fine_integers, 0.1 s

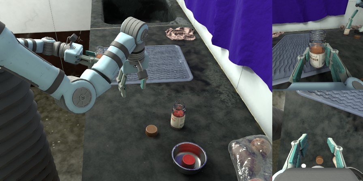R 436 -316 99, 12 13 -98, 86 -51 4, 63. L 533 -70 61, 49 -85 -21, -87 -50 0, 41. Camera -118 -771 647, 62 49 -62, 62 -78 0
43593,-31646,9877,-26673,-15345,-2672,6265,53299,-7027,6140,17744,-10250,14348,4068

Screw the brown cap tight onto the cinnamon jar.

41316,-37035,9244,-26603,-16292,-1453,6566,53300,-7002,6170,17751,-10243,14371,3114
